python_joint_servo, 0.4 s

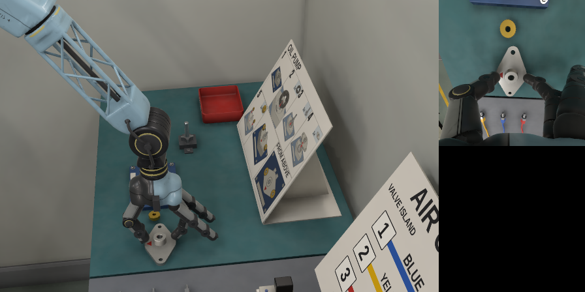R joints 20 40 2 105 -3 36 -7, 678 -206 35, -1 0 -100, 99 -16 -1, 48, tips 0 -37 176, 30 118 163, 0 34 178, -30 118 163. Torso joints 487. Camera 537 -1343 1091, 20 79 -58, 96 -27 -3
arm.servo_j([0.350, 0.694, 0.038, 1.833, -0.047, 0.626, -0.125])
arm.gripper.move(0.048)
arm.move_thumb(0.000, -0.037, 0.176)
arm.move_index(0.030, 0.118, 0.163)
arm.move_middle(0.000, 0.034, 0.178)
arm.move_ring(-0.030, 0.118, 0.163)
torso.move(0.487)

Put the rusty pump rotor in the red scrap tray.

arm.servo_j([0.313, 0.596, 0.021, 1.862, 0.004, 0.661, -0.011])
arm.gripper.move(0.041)
arm.move_thumb(0.000, -0.033, 0.176)
arm.move_index(0.030, 0.124, 0.157)
arm.move_middle(0.000, 0.031, 0.178)
arm.move_ring(-0.030, 0.124, 0.157)
